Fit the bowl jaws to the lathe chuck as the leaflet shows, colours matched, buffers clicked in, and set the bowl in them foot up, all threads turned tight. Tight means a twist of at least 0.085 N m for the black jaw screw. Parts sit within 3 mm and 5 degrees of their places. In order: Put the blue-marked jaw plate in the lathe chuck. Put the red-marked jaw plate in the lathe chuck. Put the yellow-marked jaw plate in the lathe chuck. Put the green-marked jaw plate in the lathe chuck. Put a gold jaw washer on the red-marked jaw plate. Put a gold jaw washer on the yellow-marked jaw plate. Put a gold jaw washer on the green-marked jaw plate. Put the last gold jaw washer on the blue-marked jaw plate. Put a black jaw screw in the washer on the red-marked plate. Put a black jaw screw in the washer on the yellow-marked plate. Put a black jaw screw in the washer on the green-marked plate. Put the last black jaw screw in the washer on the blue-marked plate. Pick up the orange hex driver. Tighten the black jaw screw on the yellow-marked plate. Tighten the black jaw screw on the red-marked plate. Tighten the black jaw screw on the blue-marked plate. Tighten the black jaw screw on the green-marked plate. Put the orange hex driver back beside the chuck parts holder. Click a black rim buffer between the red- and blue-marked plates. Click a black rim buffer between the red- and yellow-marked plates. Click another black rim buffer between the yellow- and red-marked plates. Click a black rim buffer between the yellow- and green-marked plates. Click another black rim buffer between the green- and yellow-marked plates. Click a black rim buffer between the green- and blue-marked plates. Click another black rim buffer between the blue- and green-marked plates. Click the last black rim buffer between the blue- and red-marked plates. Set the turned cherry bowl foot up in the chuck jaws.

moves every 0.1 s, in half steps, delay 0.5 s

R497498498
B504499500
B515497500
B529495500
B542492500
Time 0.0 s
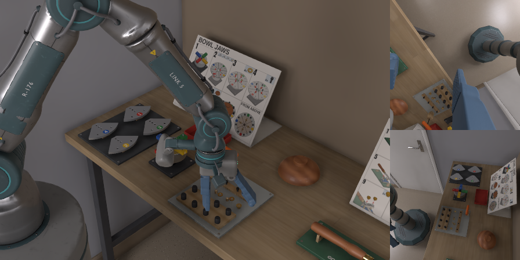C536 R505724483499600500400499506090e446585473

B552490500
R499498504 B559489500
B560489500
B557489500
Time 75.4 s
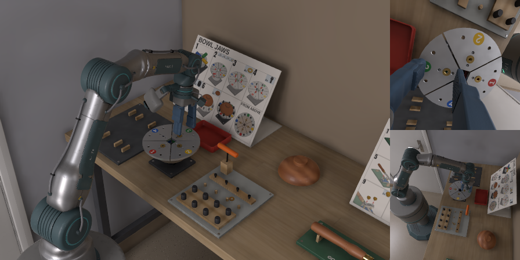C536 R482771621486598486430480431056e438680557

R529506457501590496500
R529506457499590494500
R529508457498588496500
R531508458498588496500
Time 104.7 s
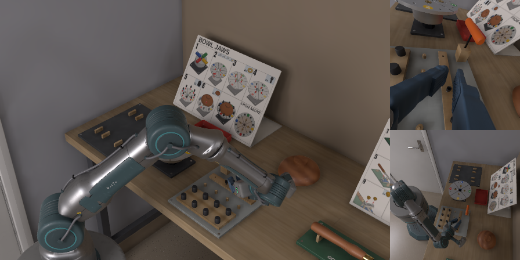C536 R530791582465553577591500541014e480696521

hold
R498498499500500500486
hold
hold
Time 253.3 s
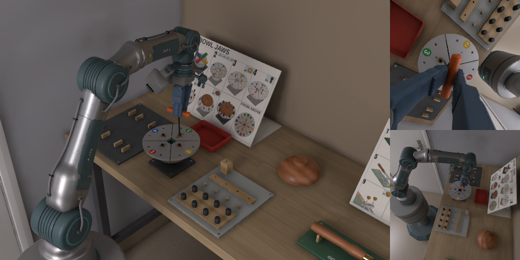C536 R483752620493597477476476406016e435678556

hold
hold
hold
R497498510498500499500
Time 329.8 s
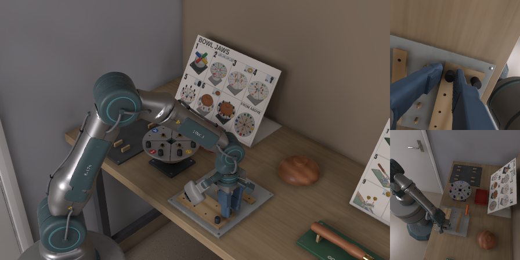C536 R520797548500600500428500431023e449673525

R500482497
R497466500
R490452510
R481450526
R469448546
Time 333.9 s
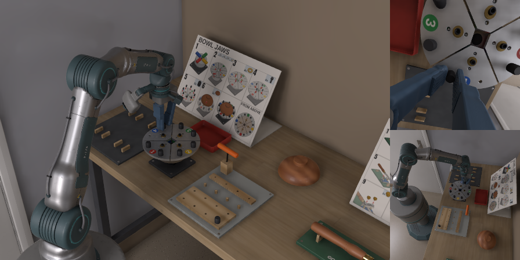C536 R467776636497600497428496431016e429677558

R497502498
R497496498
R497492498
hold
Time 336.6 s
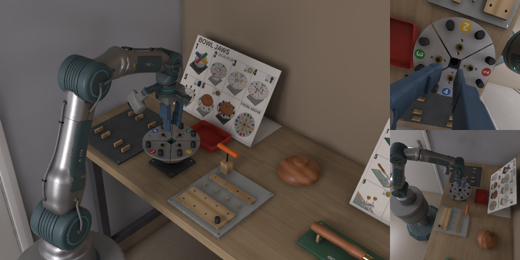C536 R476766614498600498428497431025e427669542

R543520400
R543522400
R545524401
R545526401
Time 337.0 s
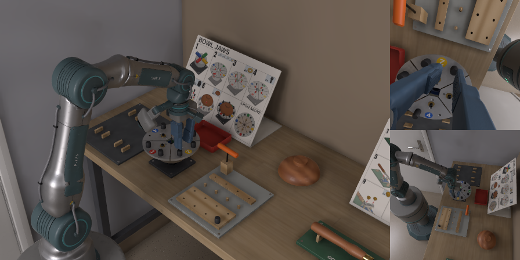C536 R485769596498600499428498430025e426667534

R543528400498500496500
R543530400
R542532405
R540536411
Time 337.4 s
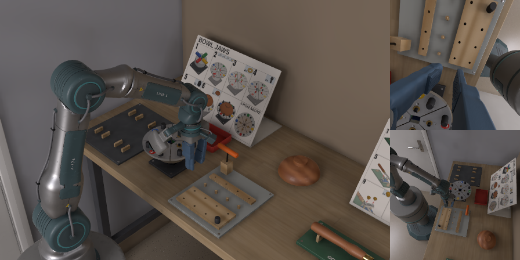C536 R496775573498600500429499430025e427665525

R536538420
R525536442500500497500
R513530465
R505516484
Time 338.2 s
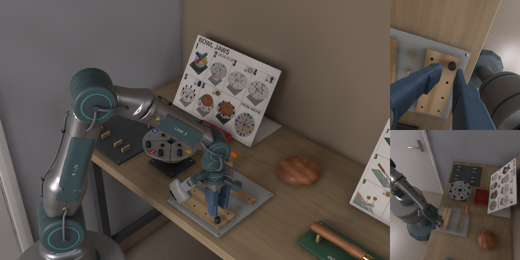C536 R510788540500600501429500430025e436667519

R503516502
R502528501
R498534499
R496526499
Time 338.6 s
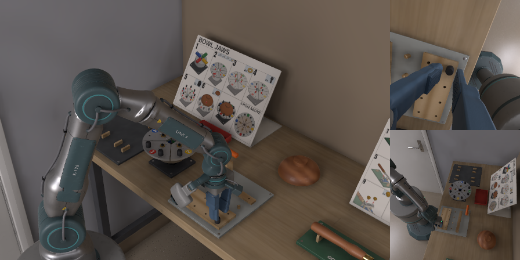C536 R511790539500600500429500430025e438668519

R498508499
hold
R498496499500500500475
hold
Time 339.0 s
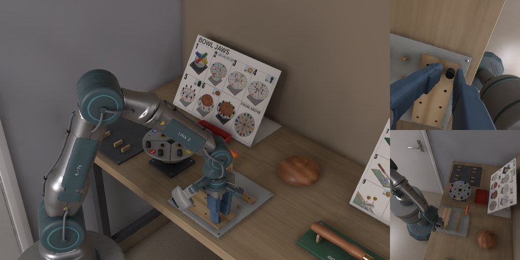C536 R512795540500600500429500430025e441669520

hold
hold
hold
hold
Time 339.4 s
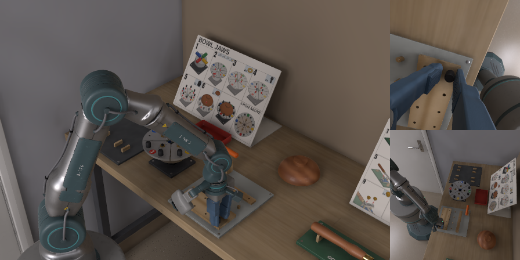C536 R512797540500600500429500430025e442669520

hold
hold
R497482498
R496466499
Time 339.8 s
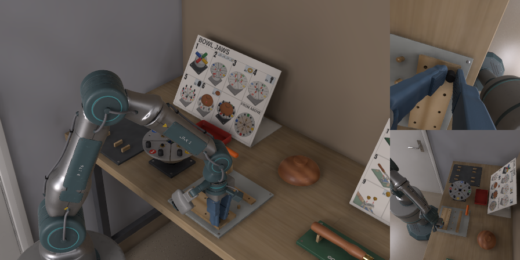C536 R512797540500600500429500430016e442669520

R490458510
R480458527
R466458550
R455456566
R446458577
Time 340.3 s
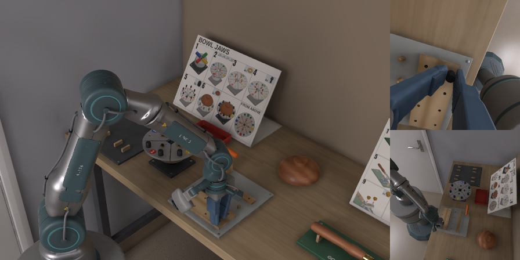C536 R511793540500600500429500430016e440668520

R443462582
R442466584
R442468584
R442468584
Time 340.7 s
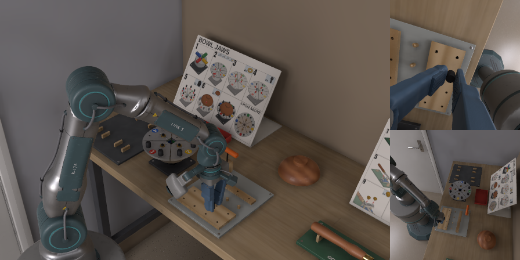C536 R507786547501600499429500430016e434667520

R440470585
R442472586
R441474588
R441476588503500502500
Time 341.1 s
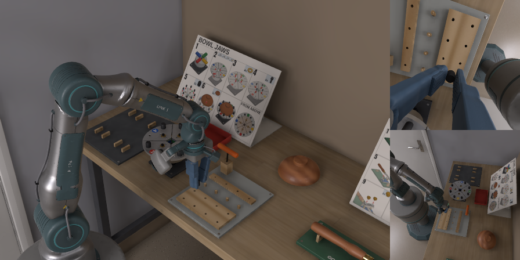C536 R495778565501600499429500430016e426665522

R439480587
R439482587
R441484588
R441488588
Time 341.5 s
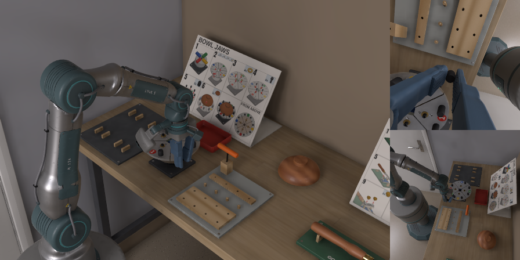C536 R481772586501600499429500430016e421664526

R439494587
R445502579
R453510567
R469518546
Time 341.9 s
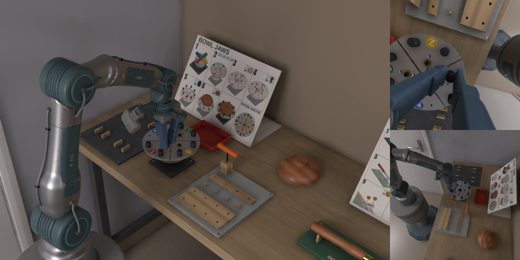C536 R470769602501600499429500430016e420665531

R481522526
R493516510
R497504500
hold
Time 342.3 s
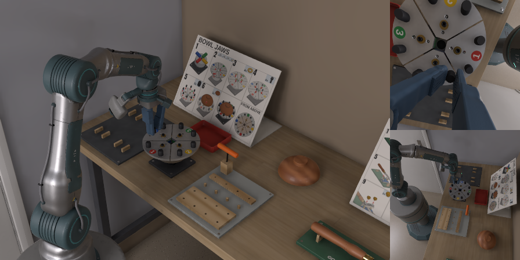C536 R457769621501600499429500430016e420668542

hold
R500504500498500503500
R501512498495500506500
R501514498
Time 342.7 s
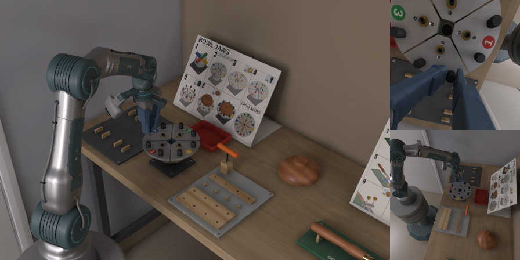C536 R455772625500600499429500430016e420669545

R500510497
R497508498
R498510499
R498512499
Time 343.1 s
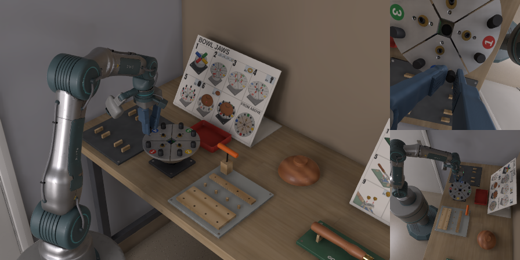C536 R455773625499600498429498430016e420669545

R500512497
R500516497
R500518497
R500518497
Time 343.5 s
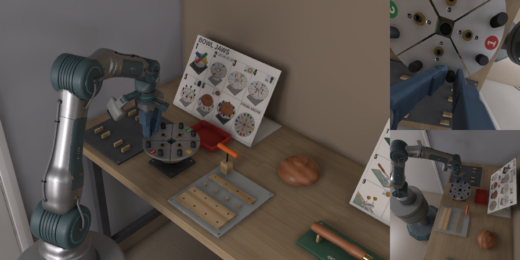C536 R455776625497600497429496430016e422670548

hold
R500510497
R500502497
R500496497
R500492497
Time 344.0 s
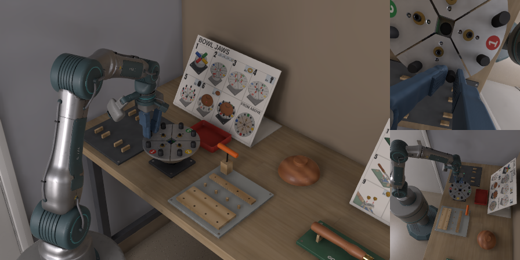C536 R455777625498600498429497430016e422671548

hold
hold
R498494499
R497496498500500500510
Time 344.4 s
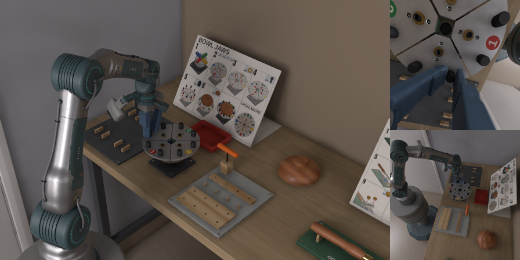C536 R455776625497600497429496430016e422671548

R497496498500500500509
hold
R498498499
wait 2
R497498498
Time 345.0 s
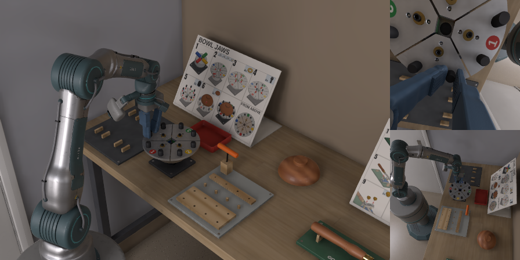C536 R455776625497600497429496430019e422671548

R496494495
R496480495
R498466496
R498454499
R501450498501500498540
R514454495500498497540
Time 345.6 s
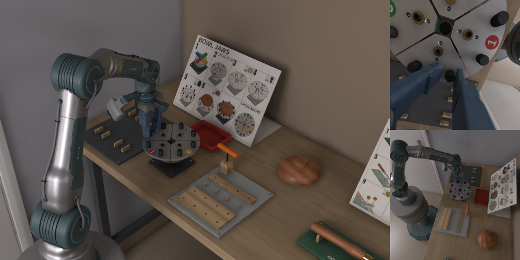C536 R455776624497600497429496430025e422670548

R531460491497498498540
R561468485494496495538
R587476479491494491500
R602484475490492490500
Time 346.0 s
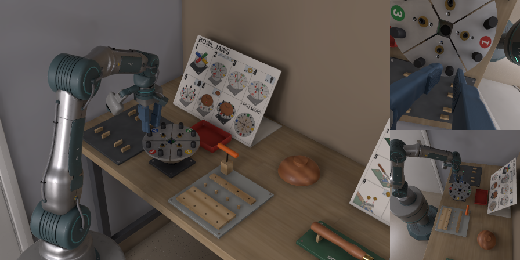C536 R455769624497600497429496430025e421669546

R606488473489492487500
R609492473489492487500
R608496474489492487500
R608500474489492487500
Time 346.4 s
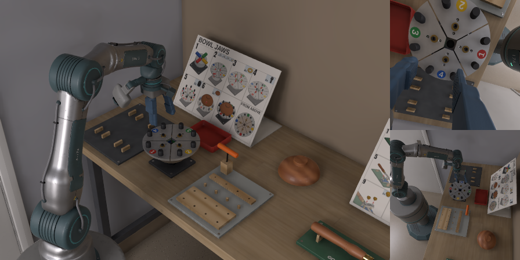C536 R467761622501600494431496428066e423670545

R608500474491490486500
R609502473491490486500
R609504473491492486500
R609506473491492486500
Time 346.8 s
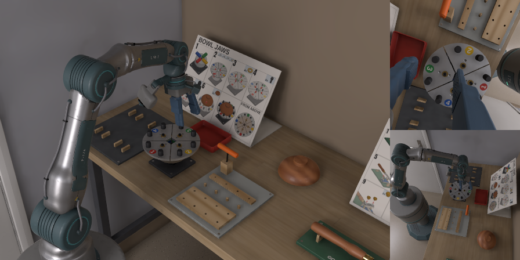C536 R491760617509599487435496424066e432674549

R608508474492492484500
R608510474492492484500
R608510474492492484500
R608512474491490486500
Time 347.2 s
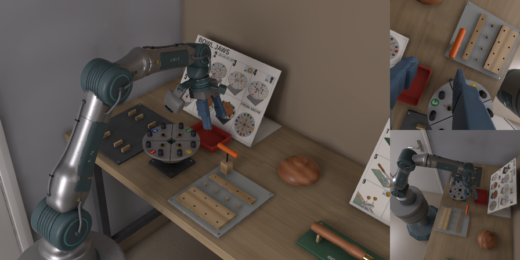C536 R514761612518596481440495420066e442679553

R608512474492490484500
R608516474492492484500
R606518476493492485500
R606522476493490485500
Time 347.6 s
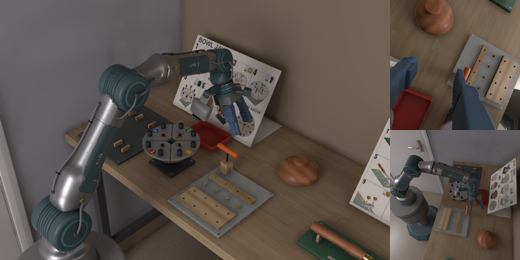C536 R538763607528593476444496417066e452686556

R605524475492490484500
R597530479493492485500
R585536482495494486500
R559534486498494489500
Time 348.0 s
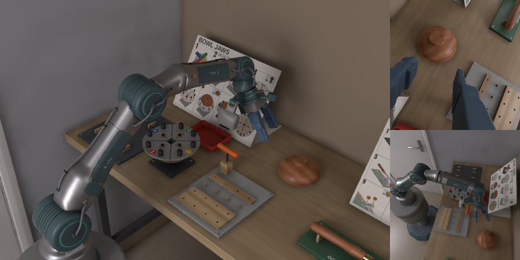C536 R558766602537589473448495414066e460693558

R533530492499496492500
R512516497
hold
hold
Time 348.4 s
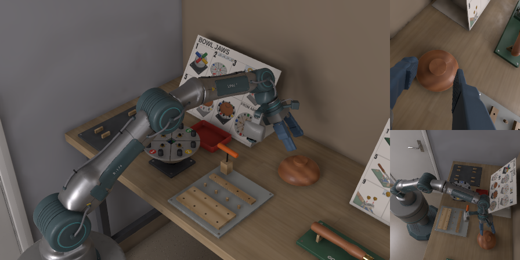C536 R582774597547584471453495412066e474709560

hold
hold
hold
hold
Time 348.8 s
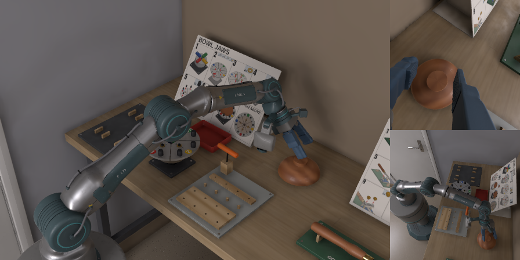C536 R587778596550582471455496411066e477712560

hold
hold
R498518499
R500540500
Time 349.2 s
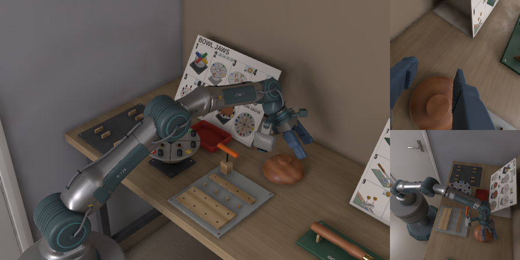C536 R587778596550582471455496411066e477712560

R500548500
R498538499
R497520498
hold
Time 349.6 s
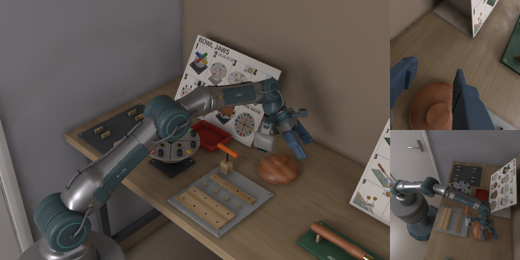C536 R587779596550582471455497411066e477712560

hold
R497496498500500500460
R497498498500500500460
R497498498500500500460
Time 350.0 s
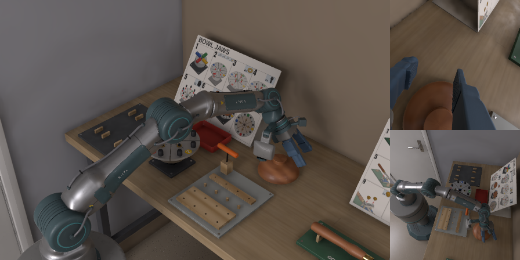C536 R587788596550582471455496411066e478715561

R497496498500500500460
R498496499500500500474
hold
hold
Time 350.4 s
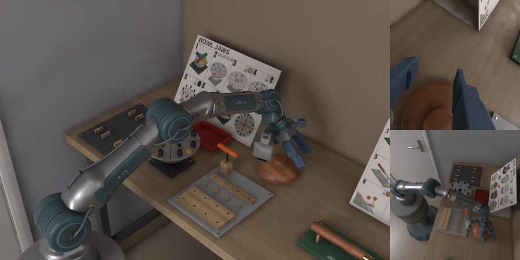C536 R587789596550582471455496411045e478715561

hold
hold
hold
R497492498
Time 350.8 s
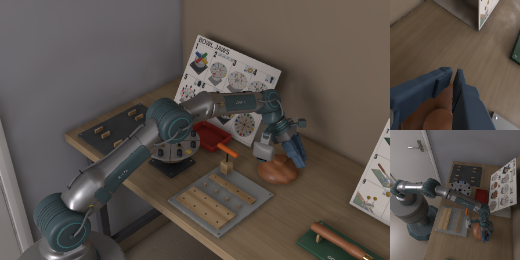C536 R587789596550582471455496411000e478715561

R494484498502500501540
R480476500504500505540
R462470505508500513540
R439470510511500523540
R425476512513500529526
R433488511513500527500
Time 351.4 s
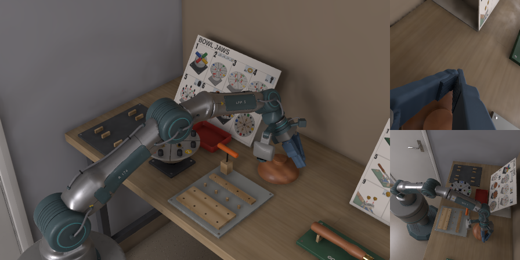C536 R587788596550582471455496411000e478715561

R453496507509500519500
R473500503505500511500
hold
hold
